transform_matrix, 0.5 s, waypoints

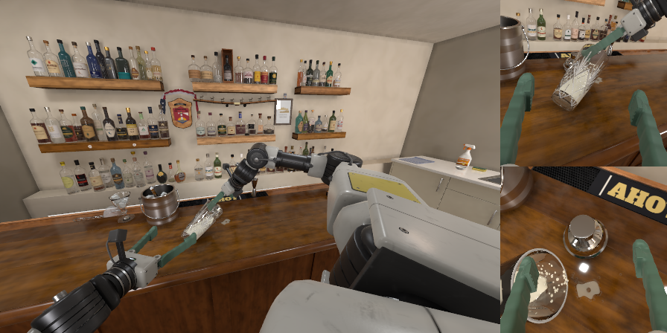R 591 -617 102, 63 -10 -77, -14 -99 1, 124. L 538 -323 145, 30 -94 -18, -95 -31 0, 124. Camera 118 -81 518, 48 -82 -33, -86 -50 0
right matrix: 0.760 -0.142 0.635 0.591 -0.105 -0.990 -0.095 -0.617 0.642 0.005 -0.767 0.102; gripper: 0.124
left matrix: 0.052 -0.952 0.301 0.538 -0.168 -0.306 -0.937 -0.323 0.984 -0.002 -0.176 0.145; gripper: 0.124

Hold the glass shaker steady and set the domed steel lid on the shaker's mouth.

right matrix: 0.757 -0.137 0.639 0.591 -0.101 -0.991 -0.092 -0.616 0.646 0.005 -0.763 0.102
left matrix: 0.052 -0.952 0.301 0.537 -0.168 -0.306 -0.937 -0.322 0.985 -0.002 -0.175 0.145
